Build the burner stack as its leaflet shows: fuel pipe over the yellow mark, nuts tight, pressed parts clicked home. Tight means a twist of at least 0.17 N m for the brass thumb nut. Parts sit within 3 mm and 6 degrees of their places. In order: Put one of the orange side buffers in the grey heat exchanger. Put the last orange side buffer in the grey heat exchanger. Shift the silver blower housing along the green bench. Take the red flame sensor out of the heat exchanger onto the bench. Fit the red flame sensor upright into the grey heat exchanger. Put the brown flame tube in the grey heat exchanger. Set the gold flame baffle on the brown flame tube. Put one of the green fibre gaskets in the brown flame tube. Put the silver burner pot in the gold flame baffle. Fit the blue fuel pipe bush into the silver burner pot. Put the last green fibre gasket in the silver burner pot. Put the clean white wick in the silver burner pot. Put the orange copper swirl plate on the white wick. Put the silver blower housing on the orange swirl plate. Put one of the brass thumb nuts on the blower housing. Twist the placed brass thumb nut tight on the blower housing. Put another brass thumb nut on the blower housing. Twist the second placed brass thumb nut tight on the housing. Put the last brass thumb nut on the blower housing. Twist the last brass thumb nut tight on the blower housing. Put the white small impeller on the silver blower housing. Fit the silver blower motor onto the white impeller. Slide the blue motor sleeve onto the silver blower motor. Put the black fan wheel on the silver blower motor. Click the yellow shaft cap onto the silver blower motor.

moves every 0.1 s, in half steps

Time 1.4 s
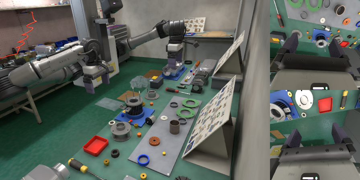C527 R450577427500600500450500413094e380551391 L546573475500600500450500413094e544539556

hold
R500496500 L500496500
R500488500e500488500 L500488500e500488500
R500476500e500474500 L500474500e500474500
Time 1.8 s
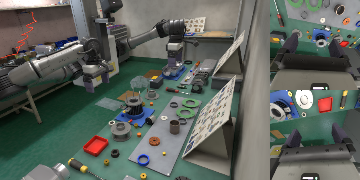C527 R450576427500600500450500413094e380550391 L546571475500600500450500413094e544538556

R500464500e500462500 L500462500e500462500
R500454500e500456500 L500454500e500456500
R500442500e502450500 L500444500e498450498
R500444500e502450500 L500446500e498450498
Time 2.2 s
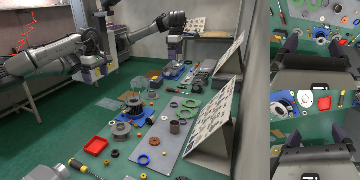C527 R450565427500600500450500413094e380541391 L546561475500600500450500413094e544529556

R500452500e500454500 L500452500e500454500
R500458500e500456500 L500458500e500456500
R500458500e500456500 L500456500e500456500
R500456500e500456500 L500456500e500456500
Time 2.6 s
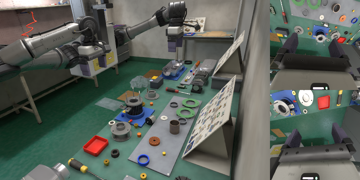C527 R450556427500600500450500413094e380532391 L546552475500600500450500413094e544520556

R500456500e500456500 L500456500e500456500
R500456500e500456500 L500458500e500456500
R500458500e500456500 L500458500e500456500
R500456500e500456500 L500456500e500456500
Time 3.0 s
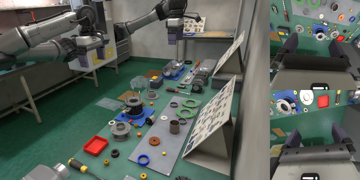C527 R450547427500600500450500413094e380522391 L546543475500600500450500413094e544511556

R500458500e500458500 L500458500e500458500
R500460500e500460500 L500460500e500460500
R500462500e500460500 L500462500e500460500
R500462500e500460500 L500460500e500460500
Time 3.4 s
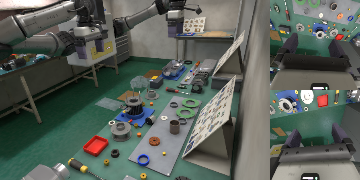C527 R450539427500600500450500413094e380514391 L546534475500600500450500413094e544502556

R500466500e500462500 L500464500e502462500
R500476500e498468498 L500476500e502470500
R500488500 L500490500
hold
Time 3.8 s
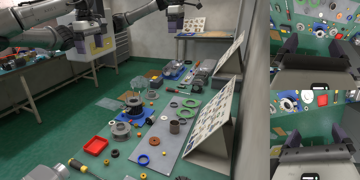C527 R450535427500600500450500413094e380508391 L546530475500600500450500413094e544496556

hold
hold
hold
hold
B500500491
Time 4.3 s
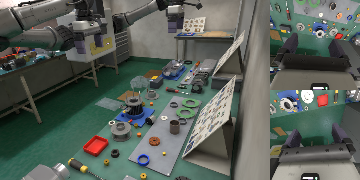C527 R450534427500600500450500413094e380508391 L546530475500600500450500413094e544496556

B500501475
B500502456
B500503442
B500503436
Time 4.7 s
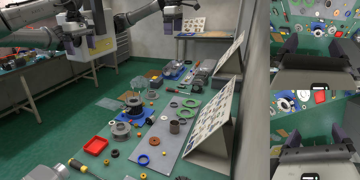C527 R438534425500600500441500419094e364508397 L539530462500600500441500419094e546496543

B500503437
B499503446
B499502461
B500501481
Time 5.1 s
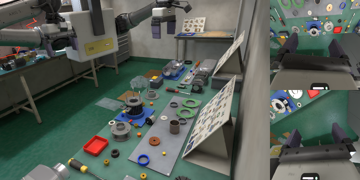C527 R421534425500600500429500429094e344508409 L526530446500600500429500429094e546496525

hold
hold
hold
hold
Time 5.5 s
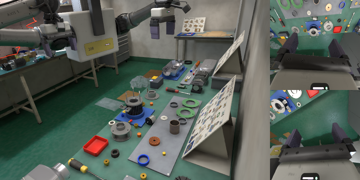C527 R421534425500600500429500430094e343508409 L526530446500600500429500430094e546496524

hold
L499522514500506500460
L495548528500512500460
L492580546500520500460
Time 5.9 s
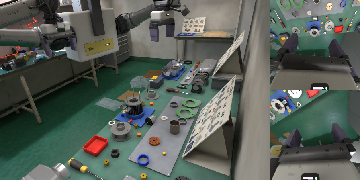C527 R421534425500600500429500430094e343508409 L525535448500600500426500433094e549499526

L488598558500526500500
L486610567500528500460e540552549
L487614569500530500460e536552549
L489614568502530502462e532556547
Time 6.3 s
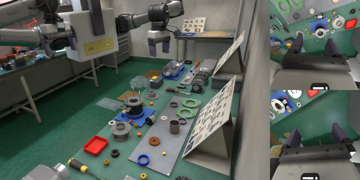C527 R421534425500600500429500430094e343508409 L523556461501600499414500449064e557509536

L489614568502530502500e528558545
L487612569500528500500
L487614569500530500500
L487614569500530500500
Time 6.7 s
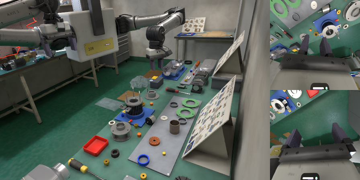C527 R421534425500600500429500430094e343508409 L520580475500600500405500468035e562522545

L489614568500530500500
L487614569500528500500e509554538
L487614569502528500500
L487612569502530500500
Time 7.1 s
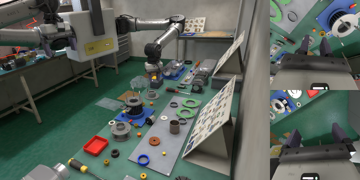C527 R421534425500600500429500430094e343508409 L518604489500600500401500489035e564534552

L489612568500530500500
L488612566500528500500
L488610562500526500500e495556528
L490598552500522500500e493548520
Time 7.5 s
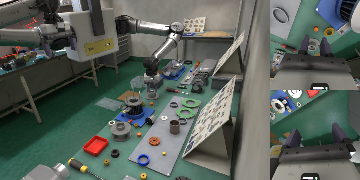C527 R421534425500600500429500430094e343508409 L515627503500600500400500509035e563547559

L493582538500518500500e492540512
L497560522
L498542508
L500522500500500500500
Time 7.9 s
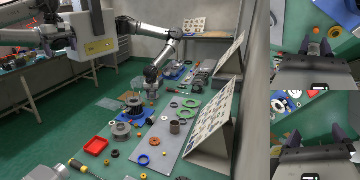C527 R421534425500600500429500430094e343508409 L514641509500600500402500517035e562554561

hold
hold
hold
L498520500
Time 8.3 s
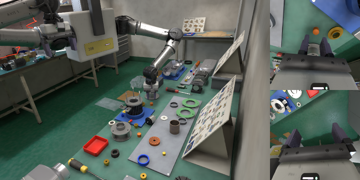C527 R421534425500600500429500430094e343508409 L514642508500600500402500517035e561555560

L498540498
L496548500
L498542500
L500536500
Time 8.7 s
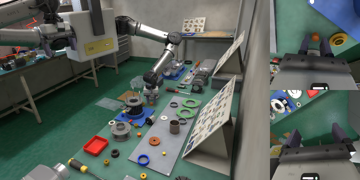C527 R421534425500600500429500430094e343508409 L514652508500600500402500517035e560560559

L500530500
L500516500
L500506500
hold
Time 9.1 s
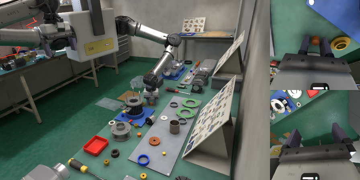C527 R421534425500600500429500430094e343508409 L514655508500600500402500517035e558562559

L500500500500500500465
hold
hold
hold
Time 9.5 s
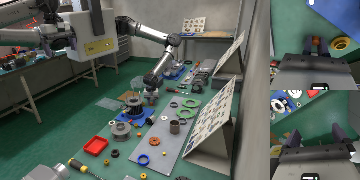C527 R421534425500600500429500430094e343508409 L514655508500600500402500517020e558562559

hold
hold
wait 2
L498474498e508480498
L494444496
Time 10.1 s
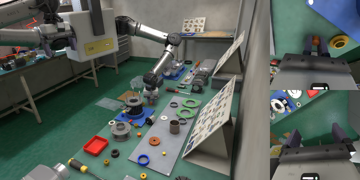C527 R421534425500600500429500430094e343508409 L513651508500600500402500517020e559561558

L479410485
L461394477
L445386470e506452456
L439394466
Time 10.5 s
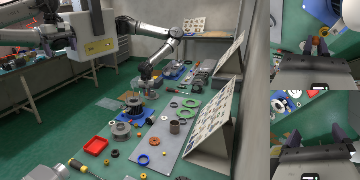C527 R421534425500600500429500430094e343508409 L505630503500600500401500517020e561552554

L437428464
L441470468
L459508479
L484526491
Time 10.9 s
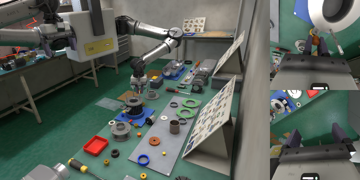C527 R421534425500600500429500430094e343508409 L495625498500600500402500517020e558551543

L498520500
L502508502
hold
hold
L500500498
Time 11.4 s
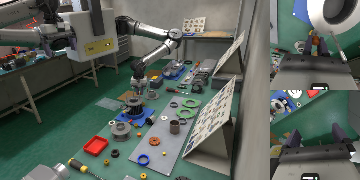C527 R421534425500600500429500430094e343508409 L495627498500600500402500517020e558553543

L498504496
L498508496
L498510498
L500510500
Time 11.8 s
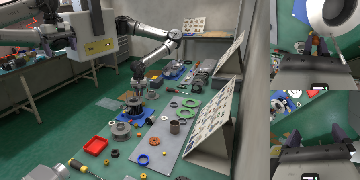C527 R421534425500600500429500430094e343508409 L495628497500600500402500517020e557554542

L500512500
L500512500
L500512500
L500514498
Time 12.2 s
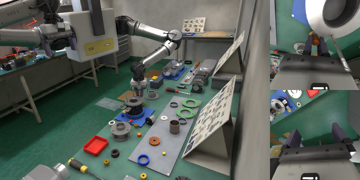C527 R421534425500600500429500430094e343508409 L495630497500600500402500517020e557555542

L500516498
L500510498
L500510498500500500500
L500514498e498500494
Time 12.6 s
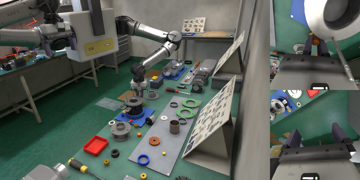C527 R421534425500600500429500430094e343508409 L495632497500600500402500517020e557557542

L500518498e496504494
L500520498
L500520498
hold
L498500498
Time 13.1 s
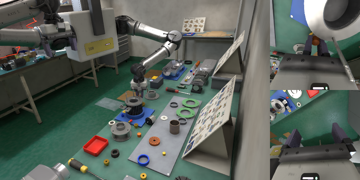C527 R421535425500600500429500430094e343508409 L495632498500600500402500517020e557556542

hold
hold
hold
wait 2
L500500498500500500510
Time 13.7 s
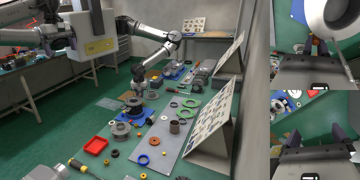C527 R421534425500600500429500430094e343508409 L495632498500600501402500517020e557556541

L500500498500500500507
hold
hold
hold
hold
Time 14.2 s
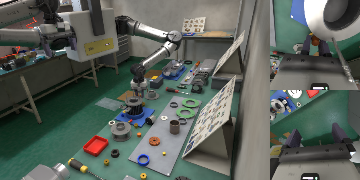C527 R421534425500600500429500430094e343508409 L495632497500600500402500517027e557556541

L500488500
L500464500
L500430500
L500398500
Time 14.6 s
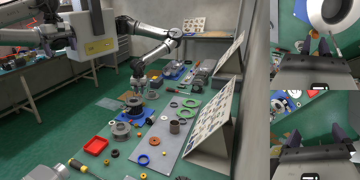C527 R421534425500600500429500430094e343508409 L495622497500600500402500517027e558552542

L502378498500502500509e516420497
L504370494502504500500e514410495
L515382475502514500500e508412494
L532410445500530500500
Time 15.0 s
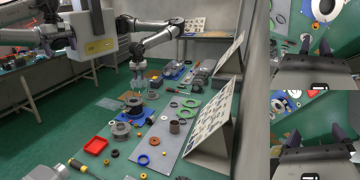C527 R421534425500600500429500430094e343508409 L497597494501600501403500524035e561535541

L545454416500544502500
L542502402500554502500
L528540399500558500500
L508566400500560500500
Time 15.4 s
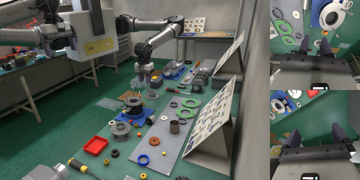C527 R421534425500600500429500430094e343507409 L504599474500600501419499559036e558531534

L488580400500560500500
L472588405498558500500e445548412
L463594407498556500500
L461596409498556500500
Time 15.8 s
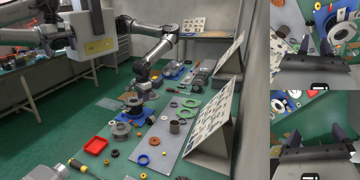C527 R421534425500600500429500430094e343507409 L499617454500600501449499586036e548541517

L459596411498556500500
L459592413498554498500
L463584419498550498500
L467574431498544500500
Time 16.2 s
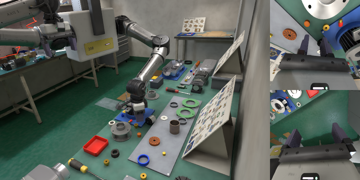C527 R421534425500600500429500430094e343507409 L491634437500600501484499599036e531554503

L476558447498534500500
L483542463498524500500
L489526476498514498500
L496512490498506498500
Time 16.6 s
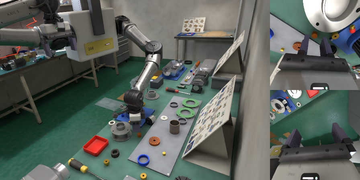C527 R421534425500600500429500430094e343507409 L488642430500600501500499600036e520561497

L500504498
hold
hold
L498520502e492508496
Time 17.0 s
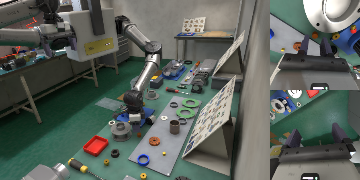C527 R421534425500600500429500430094e343507409 L488642430500600500500500600036e519561497

L498540504e486518499
L498548504500502502500
L500542502
L502536500500500500500
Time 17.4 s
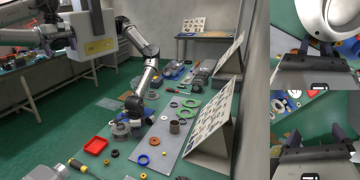C527 R421534425500600500429500430094e343508409 L488651431500600500501500600036e516566497

L500528500
L498518500
L500506500
hold
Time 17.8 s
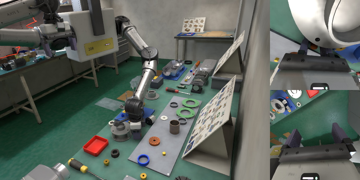C527 R421534425500600500429500430094e343508409 L488654431500600500500500600036e514568497

L502498500500500500465
L500500500
hold
hold
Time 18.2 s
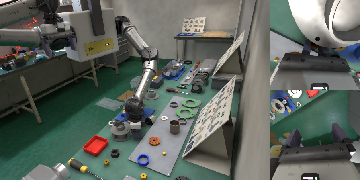C527 R421534425500600500429500430094e343508409 L488654431500600500501500600021e514568497

hold
hold
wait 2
L500474500
L500444500
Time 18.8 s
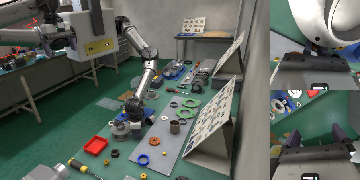C527 R421534425500600500429500430094e343508409 L488653431500600500500500600020e515567497

L500408504500494500500e546438500
L495392514500484500500e554426504
L485400533500468500500
L478426549502452500500
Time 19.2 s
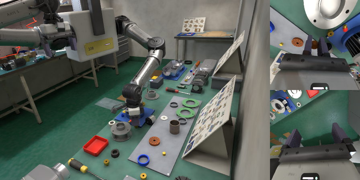C527 R421534425500600500429500430094e343508409 L486633434500600499489501599020e525554498

L472450559502442502500
L472466559502440502500
L472476559500440500500e527488519
L472482559500440500500e523492517
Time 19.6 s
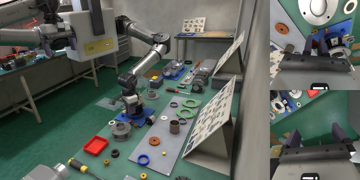C527 R421534425500600500429500430094e343508409 L481624446500600499450500586020e532550503

L472486559502440500500
L474488557502444500500
L478494551500450500500
L481504541500458500500
